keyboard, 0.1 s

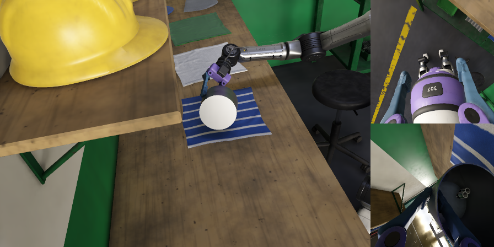R -36 679 924, -52 22 -83, 69 68 -25, 2. L 576 509 588, 0 100 0, -77 0 63, 100. Camera 812, -11 65 75, 99 16 0

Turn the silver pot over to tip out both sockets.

R> d1 w7 k4 x2
